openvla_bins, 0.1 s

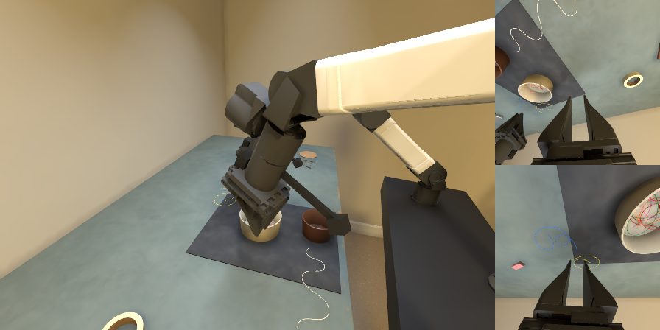R 34 48 764, -34 77 54, -46 36 -81, 23. L 25 113 414, -31 72 62, -63 33 -70, 22. Camera 1260, 1 -91 -42

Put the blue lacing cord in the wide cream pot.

126 127 141 129 140 135 77 128 128 128 128 128 128 75
